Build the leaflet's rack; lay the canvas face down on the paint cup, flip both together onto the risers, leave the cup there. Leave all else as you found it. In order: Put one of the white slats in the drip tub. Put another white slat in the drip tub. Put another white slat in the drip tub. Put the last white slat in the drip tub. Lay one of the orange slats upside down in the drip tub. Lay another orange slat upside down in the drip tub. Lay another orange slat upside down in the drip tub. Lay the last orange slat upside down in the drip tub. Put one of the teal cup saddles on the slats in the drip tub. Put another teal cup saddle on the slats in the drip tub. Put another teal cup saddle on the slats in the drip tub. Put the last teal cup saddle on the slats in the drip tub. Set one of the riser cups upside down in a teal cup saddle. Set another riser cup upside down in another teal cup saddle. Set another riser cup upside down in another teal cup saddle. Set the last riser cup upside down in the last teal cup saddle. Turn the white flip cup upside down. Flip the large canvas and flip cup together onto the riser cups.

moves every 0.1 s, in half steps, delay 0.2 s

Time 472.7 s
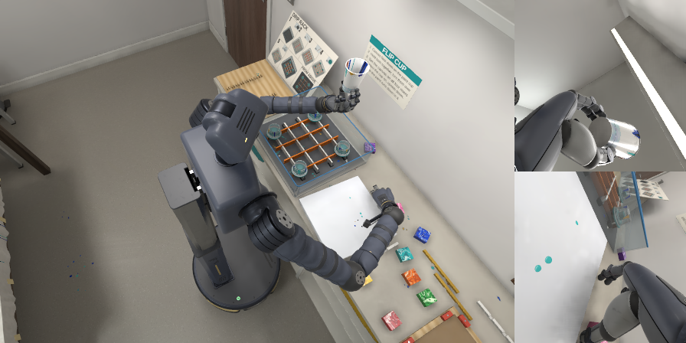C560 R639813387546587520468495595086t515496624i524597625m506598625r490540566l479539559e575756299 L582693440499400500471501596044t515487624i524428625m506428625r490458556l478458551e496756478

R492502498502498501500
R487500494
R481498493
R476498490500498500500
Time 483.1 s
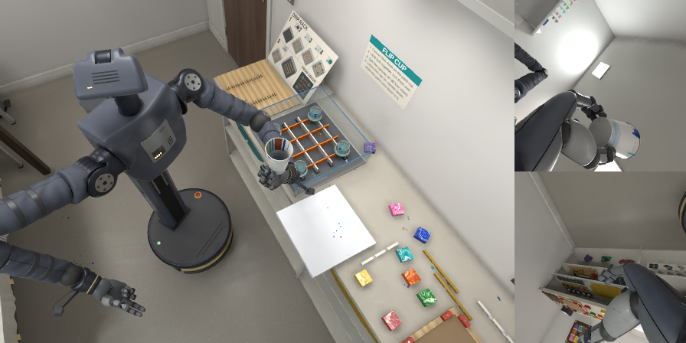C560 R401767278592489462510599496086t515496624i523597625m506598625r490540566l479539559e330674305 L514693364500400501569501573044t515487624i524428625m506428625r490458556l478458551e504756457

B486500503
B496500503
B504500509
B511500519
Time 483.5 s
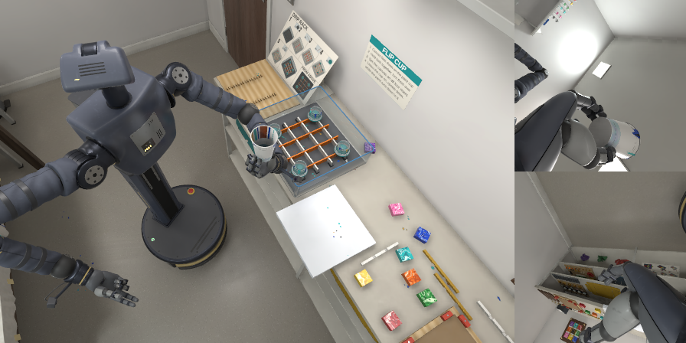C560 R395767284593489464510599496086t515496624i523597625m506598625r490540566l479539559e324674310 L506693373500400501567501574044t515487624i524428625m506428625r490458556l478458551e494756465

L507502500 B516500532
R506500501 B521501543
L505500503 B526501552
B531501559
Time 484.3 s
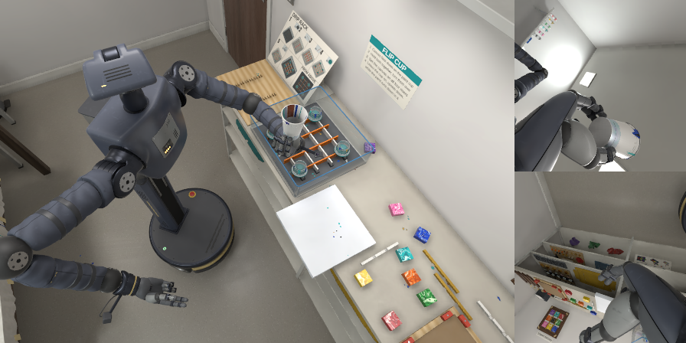C560 R443768283598489486511599499086t515496624i523597625m506598625r490540566l479539559e367674292 L531693395500400501548501588044t515487624i524428625m506428625r490458556l478458551e498756482

B540503577
B539503575
B538503572
B535503566
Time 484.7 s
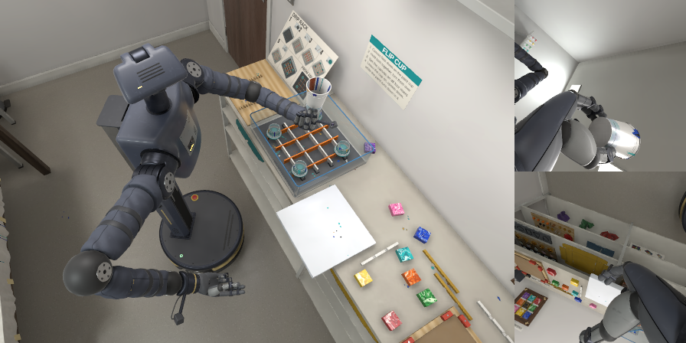C560 R492768294599489510511599501086t515496624i523597625m506598625r490540566l479539559e415674285 L551693423500400501527501596044t515487624i524428625m506428625r490458556l478458551e498756501

B531502559
B527502551
B523501542
L495496497 B517501531
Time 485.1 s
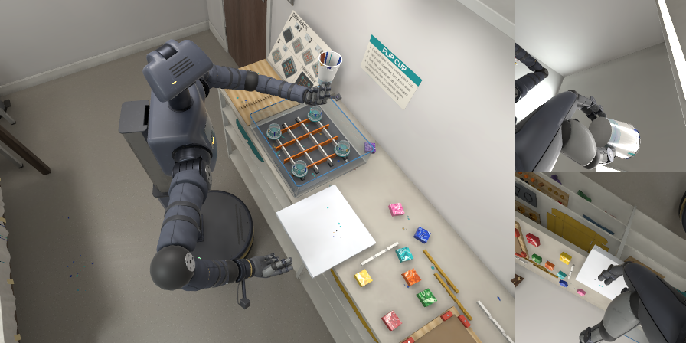C560 R532768313595489530510599504086t515496624i523597625m506598625r490540566l479539559e459674288 L563693452500400501506501600044t515487624i524428625m506428625r490458556l478458551e494756516

R495500497 L498498496 B511501521
B506501511
L496496495
hold
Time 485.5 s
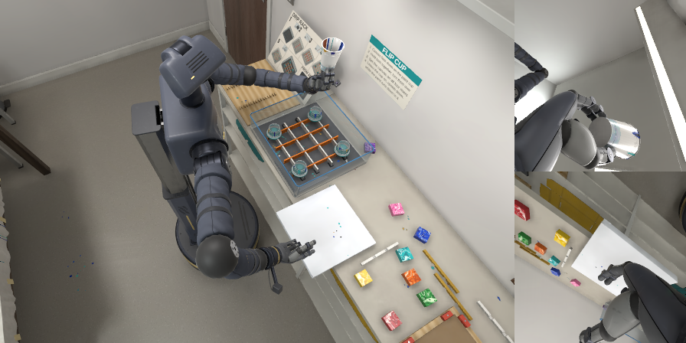C560 R550768326591489540510599505086t515496624i523597625m506598625r490540566l479539559e480674293 L566693467500400501495501600044t515487624i524428625m506428625r490458556l478458551e491756524

R498500496
hold
hold
R501498503
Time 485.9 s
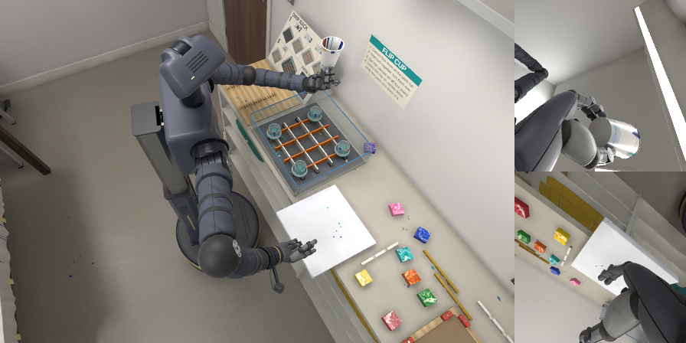C560 R550768326591489540510599505086t515496624i523597625m506598625r490540566l479539559e481674294 L566693467499400500495500600044t515487624i524428625m506428625r490458556l478458551e492756524

hold
hold
hold
B500500500
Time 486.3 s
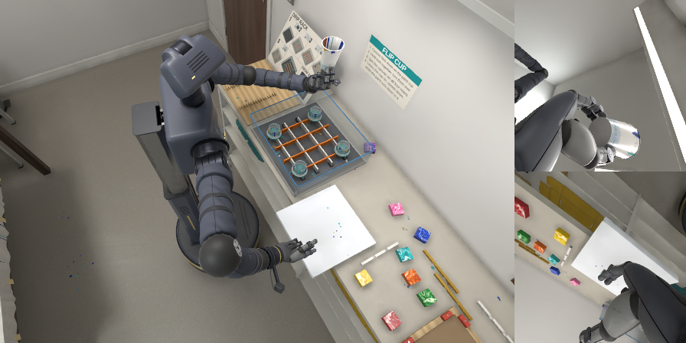C560 R550768326591489540510599505086t515496624i523597625m506598625r490540566l479539559e481674294 L566693467500400501495501600044t515487624i524428625m506428625r490458556l478458551e492756524

Ri500501500
Rt500498500i499504500m499502500r500499506l500500502
Rt500494499i498506499m499505500r499503529l501497517
Rt500493499i498507499m498507500r497535553l498515542
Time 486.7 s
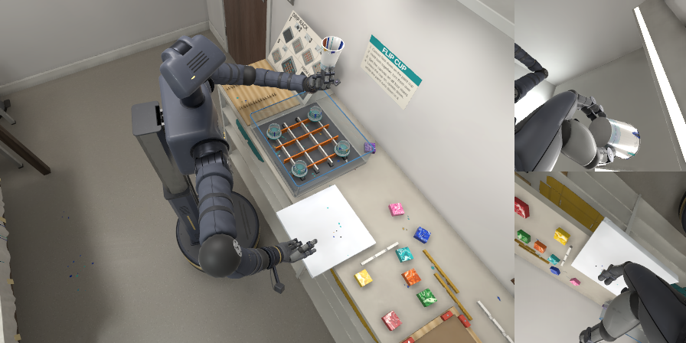C560 R550768326591489540510599505086t515496624i523597625m506598625r490540566l479539559e481674294 L566693467500400501495501600044t515487624i524428625m506428625r490458556l478458551e492756524

Rt500494499m498507500r497558547l493550544
Rm499504500r497562523l492563524
Rr501532503l494547502
Rr501515498l499522494
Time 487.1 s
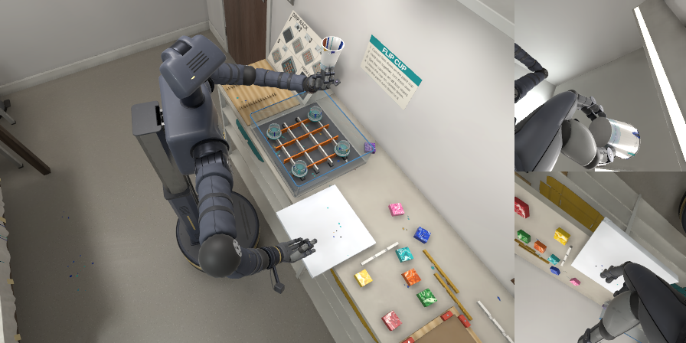C560 R550768326591489540510599505096t515489623i521606624m504605626r487569619l477554603e481674294 L566693467499400501495501600044t515487624i524428625m506428625r490458556l478458551e492756524

Rt500505501i500499500m500499499r501502499l501499500
R496504502t500514501i500490501m500490500r500492499l501491504
R491510504t500515501i500487501m500488500r500489500l500495502
R483518509t500512500i500486500m500487500r500489500l500493503
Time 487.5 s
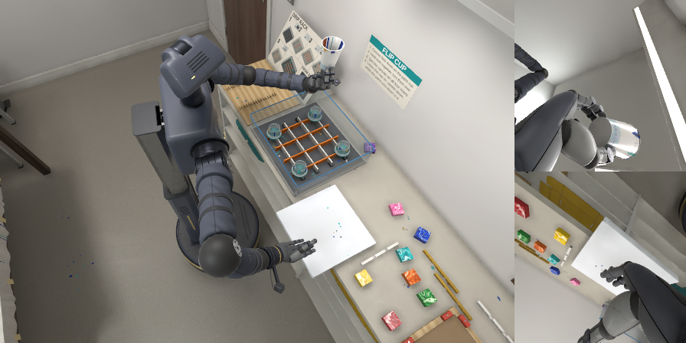C560 R550768326591489540510599505096t515489623i521605624m504606625r488604622l472600604e481674294 L566693467499400501495501600044t515487624i524428625m506428625r490458556l478458551e492756524

R476528513500498500500t500512500i500488500m500488500r500488500l500490502
R469536516t500506500i500489500m500488500r500489500
R465540516500498500500t500506500i500494500m500495500r500495500
R463542520i500497500m500495500r500497500
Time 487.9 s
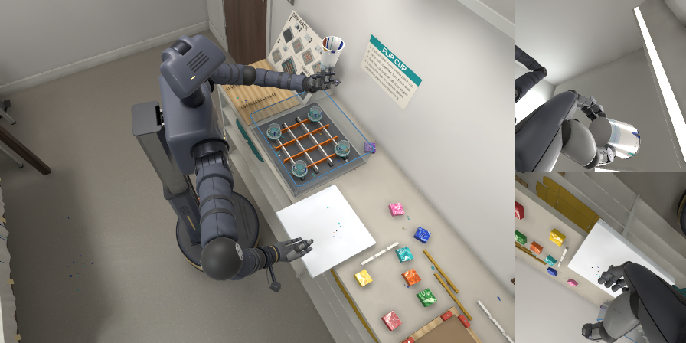C560 R546772328591489541510599505068t515506624i521588625m504590625r488590622l472589609e482677292 L566693467499400501495501600044t515487624i524428625m506428625r490458556l478458551e492756524

R463544520499498502500t500504500i500499500m499500500
R463544520t500499500m500499500r500499500
R464542518500498500500t500502500i500498500m500499500r500499500
R466542517t499500500i500499500m500498500
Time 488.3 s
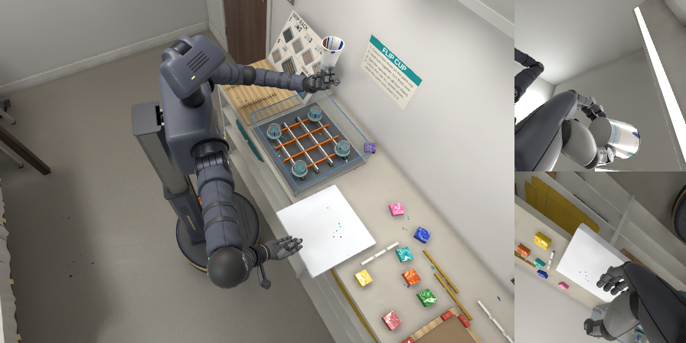C560 R539781332590490542509599505055t515512624i521582625m504583625r488583622l472584609e484687290 L566693467500400501495501600044t515487624i524428625m506428625r490458556l478458551e492756524

R471544517500498500500
R477546514t500499500i500501500
R488546509
R497548505
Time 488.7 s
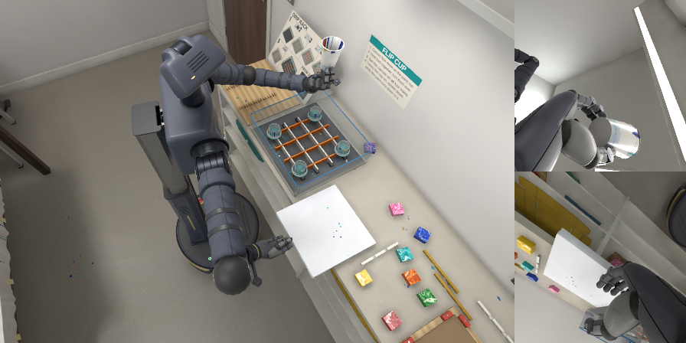C560 R531791336590489543509599505053t515513624i521581625m504582625r488582622l472584609e486698288 L566693467499400501495501600044t515487624i524428625m506428625r490458556l478458551e492756524

R502548504
R505550503
R505550503
R505546503
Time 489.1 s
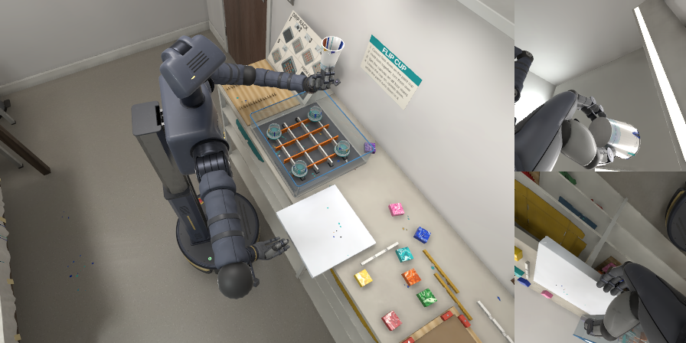C560 R530801337589489543510599505054t515512624i521581625m504582625r488582622l472584609e487710287 L566693467500400501495501600044t515487624i524428625m506428625r490458556l478458551e492756524

R503542502
R502532501
R502520501
R502510501
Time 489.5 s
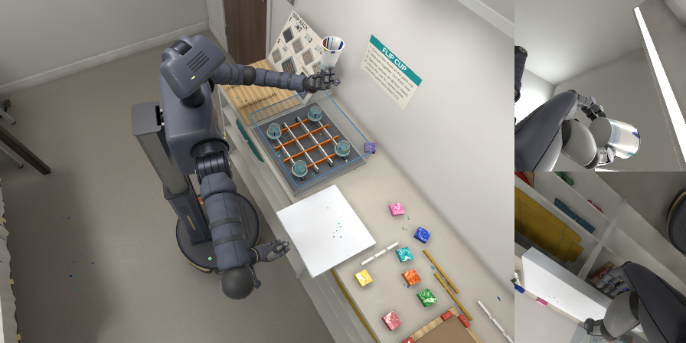C560 R531812338589489543510599505054t515512624i521581625m504582625r488582622l472584609e488720288 L566693467500400501495501600044t515487624i524428625m506428625r490458556l478458551e492756524

R500504500
hold
hold
R503500502
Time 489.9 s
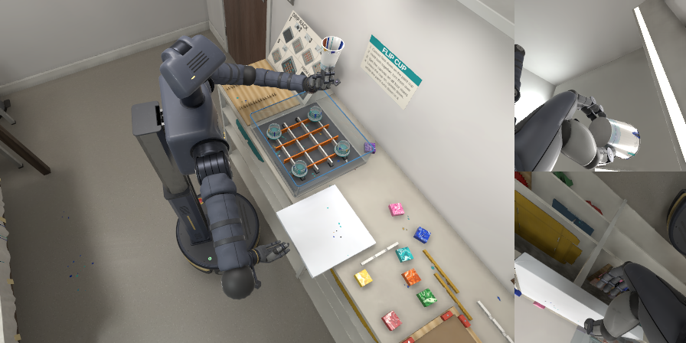C560 R531815338590489543509599505054t515512624i521581625m504582625r488582622l472584609e488723289 L566693467500400501495501600044t515487624i524428625m506428625r490458556l478458551e492756524

R509500505499498497500
R517500510501498494500
R525502513504500493500
R532502517504500493500
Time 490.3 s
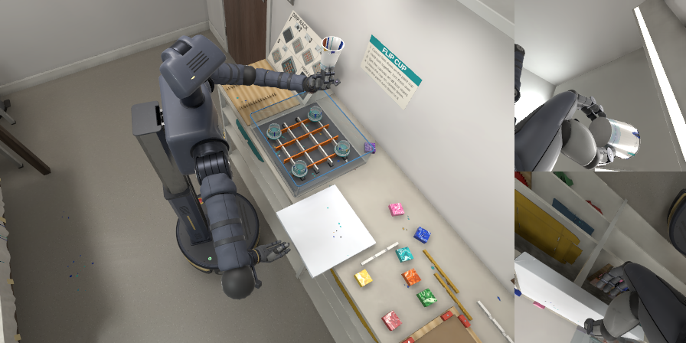C560 R532815338589489544510599505054t515512624i521581625m504582625r488582622l472584609e488723289 L566693467499400501495501600044t515487624i524428625m506428625r490458556l478458551e492756524

R538502518501500494500
R541500520
R545500522
R547500523
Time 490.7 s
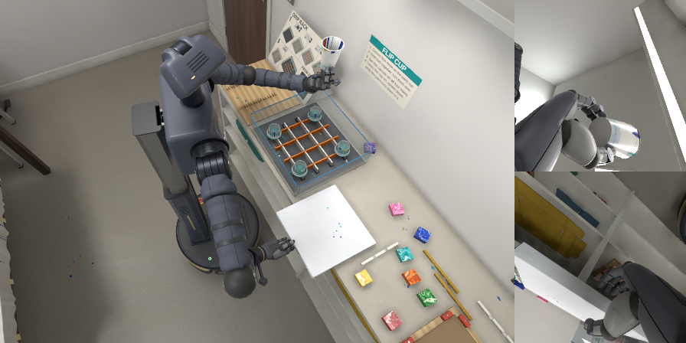C560 R539815342588483544515599507054t515512624i521581625m504582625r488582622l472584609e489727290 L566693467500400501495501600044t515487624i524428625m506428625r490458556l478458551e492756524

R547500523
R541500520
R536500517
R528498515
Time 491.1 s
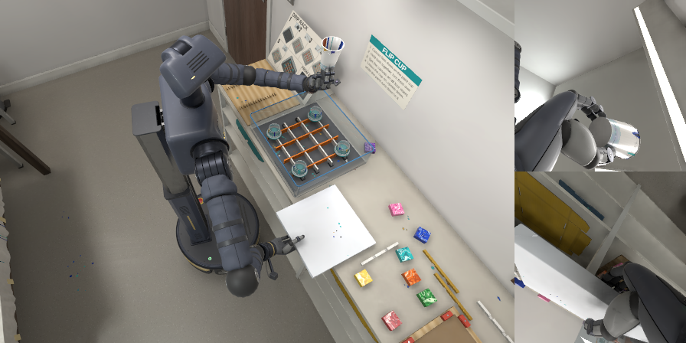C560 R549815347588483544515599507054t515512624i521581625m504582625r488582622l472584609e491730291 L566693467500400501495501600044t515487624i524428625m506428625r490458556l478458551e492756524

R521498512t500504500i500496500m500496500r500496500l500497500
R512500507t500501500i500495500m500495500r500495500l500496500
R507500504t500499500i500495500m500495500r500495500l500496500
R503500502t500499500i500495500m500495500r500495500l500496500
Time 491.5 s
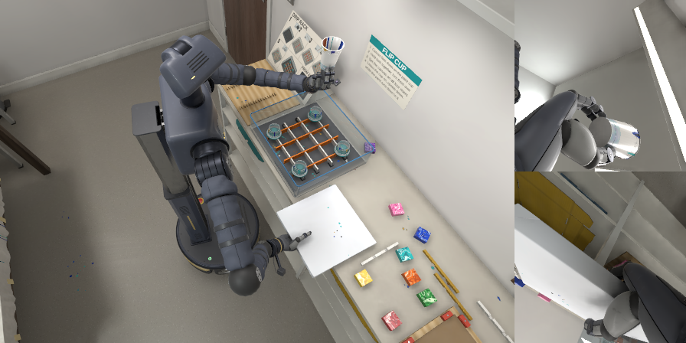C560 R556815350588483544515599507053t515513624i521581625m504581625r488581622l472583609e492732292 L566693467499400501495501600044t515487624i524428625m506428625r490458556l478458551e492756524

Rt500499500i500495500m500495500r500495500l500496500
Ri500495500m500495500r499495500l500496500
Ri500495500m500495500r499495500l500496500
Ri500495500m500495500r500495500l500495500
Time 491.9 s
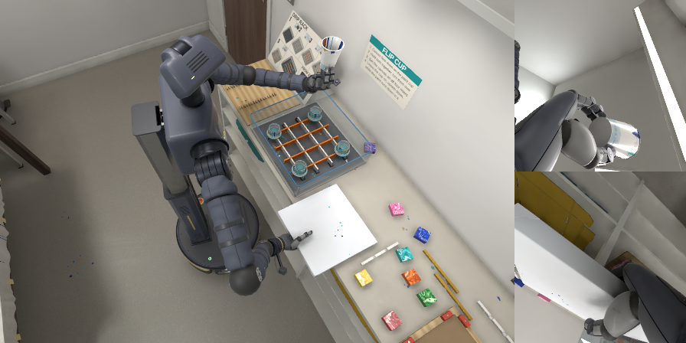C560 R556815351589484544515599507046t515512624i521574625m504574625r488574622l472577609e493732292 L566693467499400501495501600044t515487624i524428625m506428625r490458556l478458551e492756524

Ri500495500m500495500r500494500l501495500
Ri500495500m500495500r500494500l501495500
Ri500495500m500495500r500494500l500495500
Ri500495500m500495500r500494500l500495500
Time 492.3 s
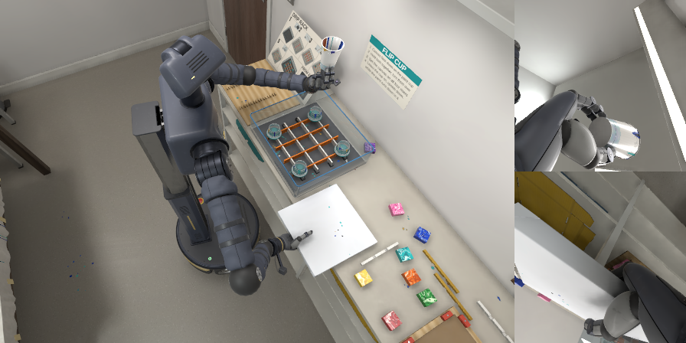C560 R557815351588483544515599507040t515512624i521568625m504567625r487568622l472572609e493732292 L566693467499400501495501600044t515487624i524428625m506428625r490458556l478458551e492756524

Ri500495500m500495500r500494500l500495500
Ri500495500m500495500r500494500l500494500
Ri500495500m500495500r500494500l500494500
Ri500495500m500495500r500494500l500494500
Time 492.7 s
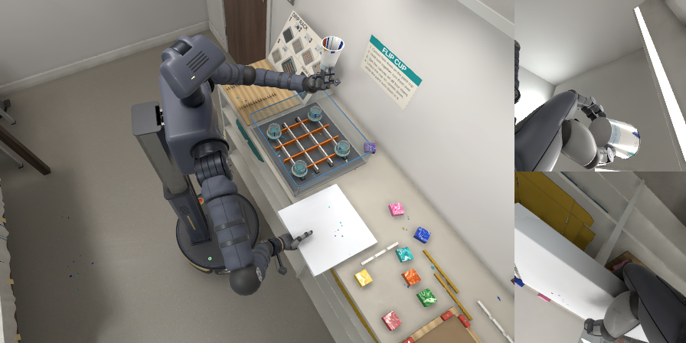C560 R557815351588483544515599507034t515512624i521561625m504561625r487560622l472565609e493732292 L566693467499400501495501600044t515487624i524428625m506428625r490458556l478458551e492756524

Ri500495500m500495500r500494500l500494500
Ri500494500m500494500l500494500
Rt500507500i500498500m500499500r500497500l500494500
Rt500517498i499496497m500499498
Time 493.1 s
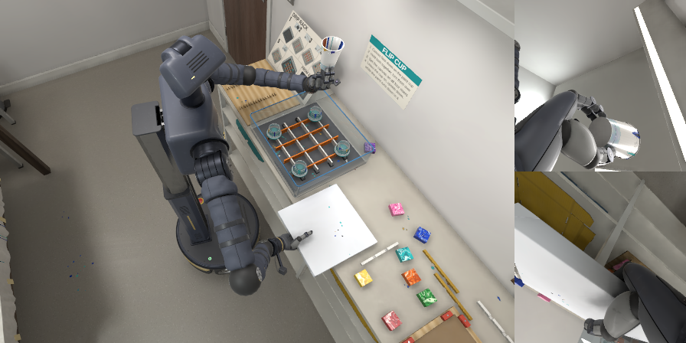C560 R557815351588483544515599507028t515512624i521555626m504555626r487553622l472558610e493732292 L566693467499400501495501600044t515487624i524428625m506428625r490458556l478458551e492756524

Rt502531493i499489494m501496496l501497499
Rt504540486i499483491m501492495l502496499
R500498500
R500496500501500498500t503526489i499481491m500491497r500497499l502495498
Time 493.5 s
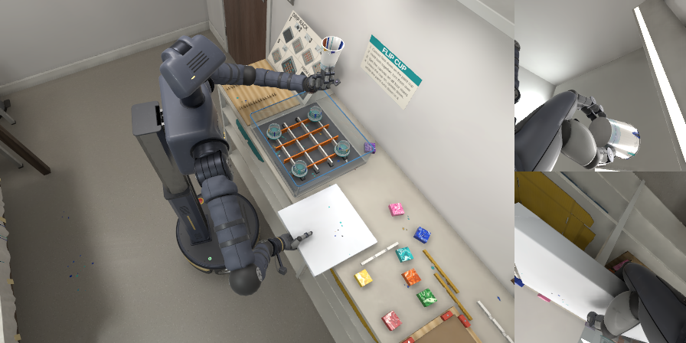C560 R557815351589484544515599506007t516528623i520549623m504551624r487550622l471554610e493732292 L566693467499400501495501600044t515487624i524428625m506428625r490458556l478458551e492756524

R500494500498500499500t503526489i499479491m500490497l502494498
R500490500497498498500i499479490
R501482503493498496500t503528488l501497499
R501472503489498491500i498478488
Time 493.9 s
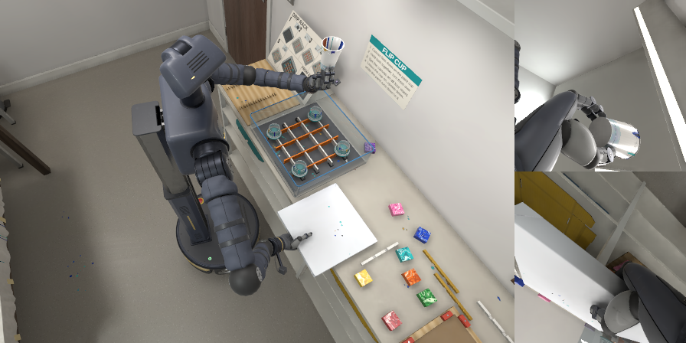C560 R557815351589484544515599505000t516534622i520547624m503547623r487548621l472552609e493732292 L566693467500400501495501600044t515487624i524428625m506428625r490458556l478458551e492756524

R512446503486500477500l500499500
R526418504482502464500
R533398508479500457500t502528488i498480489
R535388512474500454500
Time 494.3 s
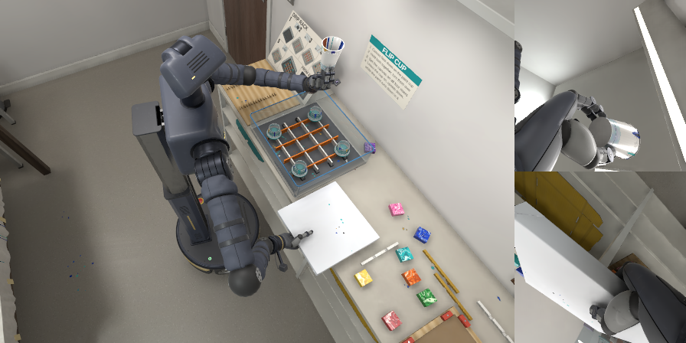C560 R558808351587482546523597496000t516533622i520547624m503546623r487547621l472550609e492729291 L566693467500400501495501600044t515487624i524428625m506428625r490458556l478458551e492756524

R536382514471500452500i498478488m502492495l501498499
R535378519471498452500
R535374523468498453500
R536374526468498453500
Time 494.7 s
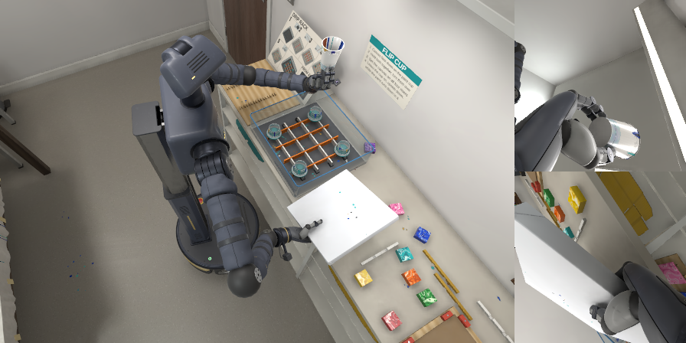C560 R565783354578464552553582478000t516533622i521547624m504547623r487547621l471550609e492723290 L566693467500400501495501600044t515487624i524428625m506428625r490458556l478458551e492756524

R535376531468498453500i498480489m498492496l500500501
R533376534468498453500
R531376537468498453500i498479488m498492495
R529378541468498453500l502498499
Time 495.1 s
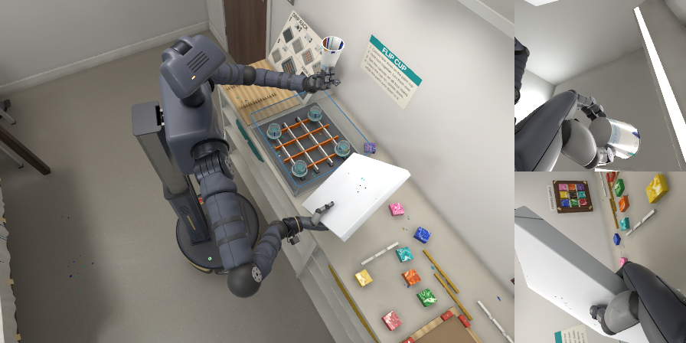C560 R572756360562454564577551462000t516533622i521547624m507547623r487547621l472549609e492718289 L566693467500400501495501600044t515487624i524428625m506428625r490458556l478458551e492756524

R528380547470498454500
R526382550470498454500
R521384555471498452500i498479488m502492495l500499500
R519386558473498451500e534516513
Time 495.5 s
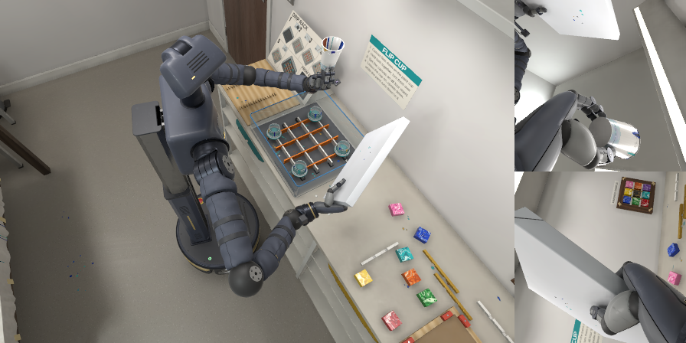C560 R578729370544454577589511455000t515533622i520547624m503546623r487547621l472549609e494716290 L566693467500400501495501600044t515487624i524428625m506428625r490458556l478458551e492756524

R516388563473498451500
R512390570473498451500
R507398574474498450500
R502400578476498451500
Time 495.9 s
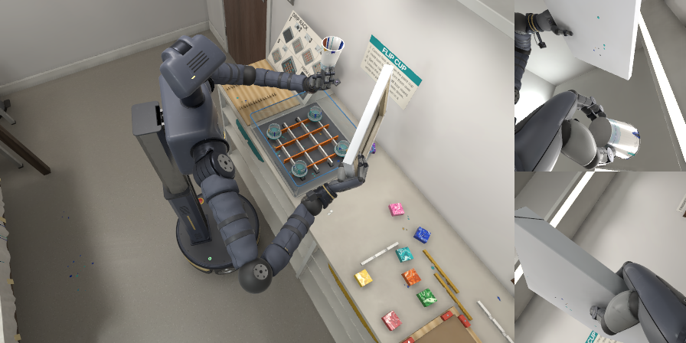C560 R582704383527459587585468459000t515533622i520546624m506546623r487547621l471549609e501720293 L566693467500400501495501600044t515487624i524428625m506428625r490458556l478458551e492756524

R493406585476500451500
R488412591476500451500e574502552
R480420595476502451500e574494556
R473426598476504451500
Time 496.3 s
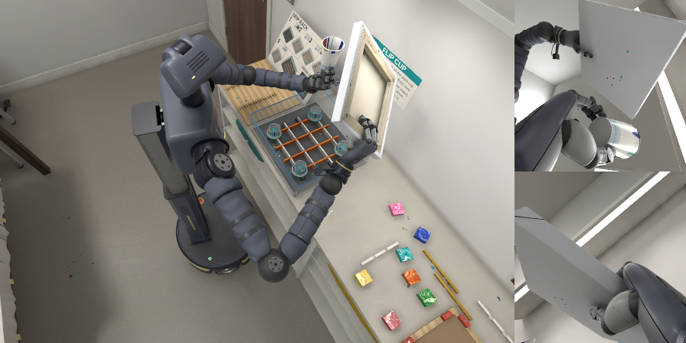C560 R582682400512471595566431470000t515532622i520546624m506545623r487547621l471549609e514725301 L566693467500400501495501600044t515487624i524428625m506428625r490458556l478458551e492756524

R464434602475504452500
R456444604474506454500
R451458601474508458500
R449468593475510464500
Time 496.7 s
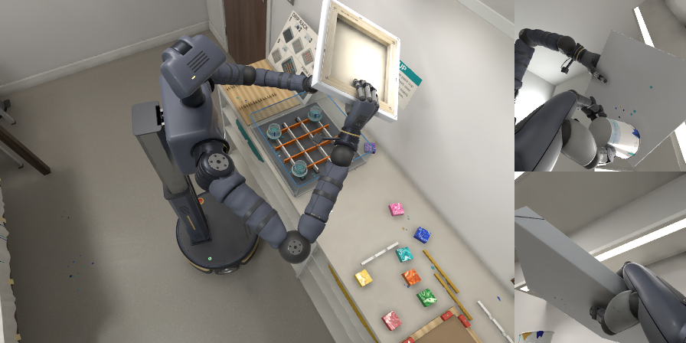C560 R576666422506487599534407486000t515532622i520546624m506545622r487547621l471549609e530722314 L566693467500400501495501600044t515487624i524428625m506428625r490458556l478458551e492756524

R454480577478510470500
R461490561484508476500
R473494542489504484500
R484496523493502491500
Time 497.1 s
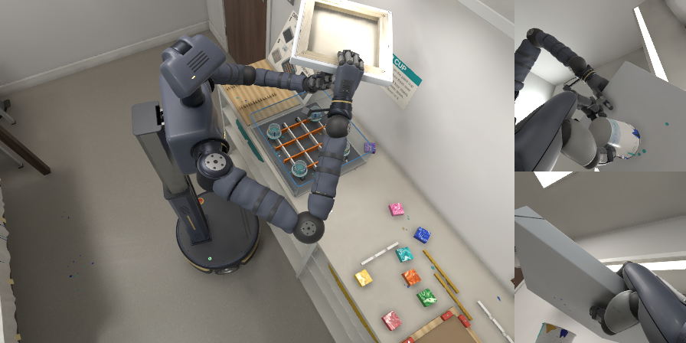C560 R566659442512504599506400503000t516532622i520546624m506545622r487547621l472549609e539717326 L566693467500400501495501600044t515487624i524428625m506428625r490458556l478458551e492756524

R492498509
hold
hold
R501498498503500499500
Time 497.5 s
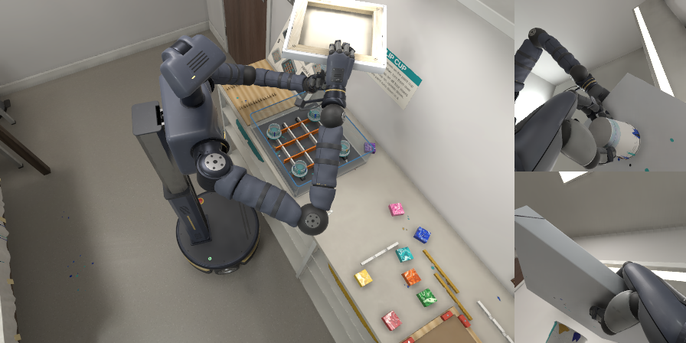C560 R562659449515510598498401510000t516532622i520546624m506545622r487547621l472549609e542717331 L566693467500400501495501600044t515487624i524428625m506428625r490458556l478458551e492756524

hold
R498500499
R498502499
R500506500t504529487i498479488m499492495l502499500
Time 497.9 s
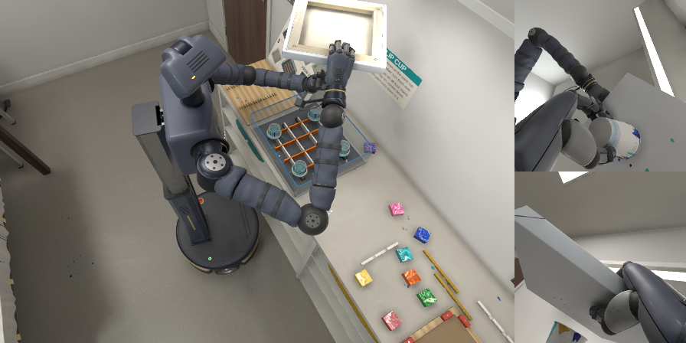C560 R562659449515509598498401510000t516532622i520546623m506545622r487547621l472549609e542717331 L566693467500400501495501600044t515487624i524428625m506428625r490458556l478458551e492756524

R500514500501498498500
R501520498501496498500
R502520497499496497500
R501520498499496497500t503530487m500493496l500499499
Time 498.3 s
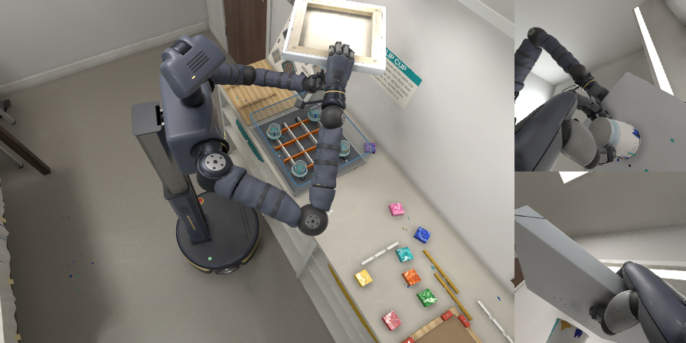C560 R562661449515510598497401510000t516532622i520546623m505545622r487547621l472549610e542717330 L566693467500400501495501600044t515487624i524428625m506428625r490458556l478458551e492756524

R501518498499498497500
R501516498497498498500
R500512500495498497500
R498506499495500497500l499501500 L498498499
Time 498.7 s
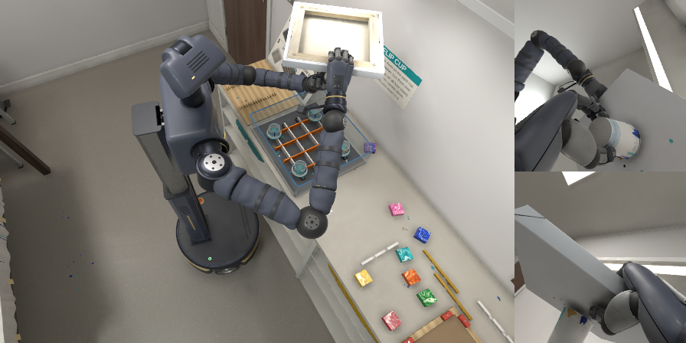C560 R562666448513511599496401511000t516532622i520546623m505545622r487547621l472548609e540713327 L566693467500400501495501600044t515487624i524428625m506428625r490458556l478458551e492756524

R498506499497500498500 L498496499
R498508499497500498500 L497492501
R500508500497500498500 L497490501
R500506500496500500500m500491494l501499500 L499488502
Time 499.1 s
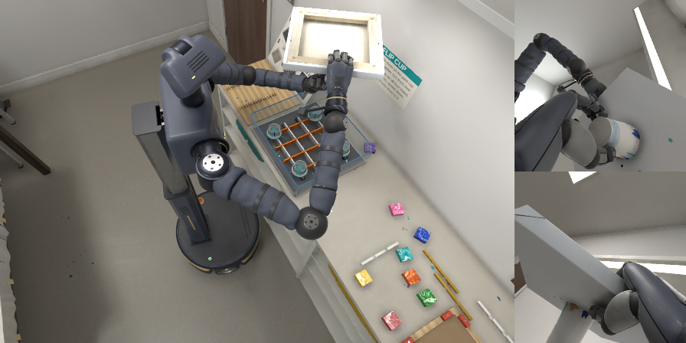C560 R562668448512514598494401515000t516532622i520546624m506545623r487547621l472549609e540709325 L566693467500400501495501600044t515487624i524428625m506428625r490458556l478458551e492756524

Lt501489499m500506499
Rt503527488
Rm502492495l501499500
hold
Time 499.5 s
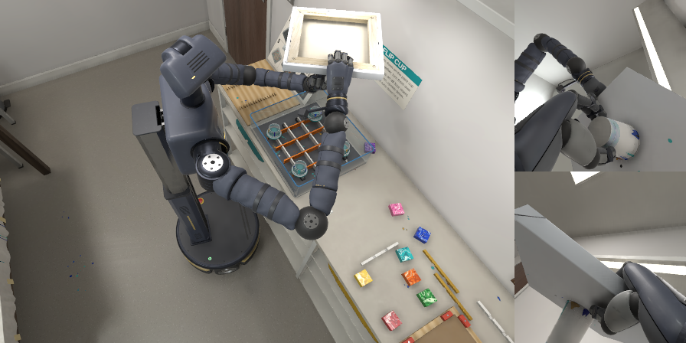C560 R562668448512515598493401516000t516533622i520547624m504546623r487547621l472549609e539709325 L566693467500400501495501600044t515486624i524428625m506428625r490458556l478458551e492756524

R499506502
hold
hold
R502504504495502504500 L497490501499500502500
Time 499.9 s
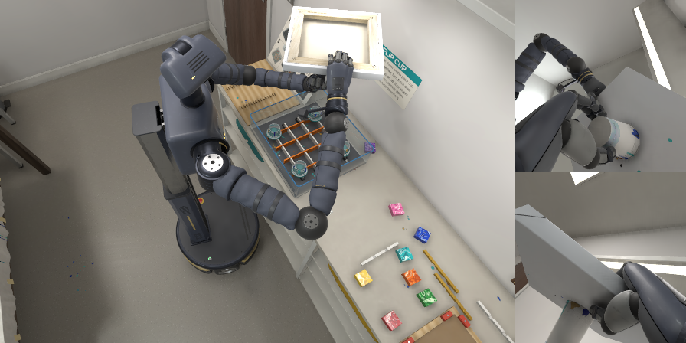C560 R563668448512514598493401515000t516533622i520547624m503546623r487547621l472549609e539709325 L566693467500400501495501600044t515486624i524428625m506428625r490458556l478458551e492756524

R506500506493502508500t502527489l499499500 L498488503499500506500
R511496513493500512500 L499486509497500512500
R516492519491500518500 L499482513497500517500
R522488525490502524500 L498478520497502524500
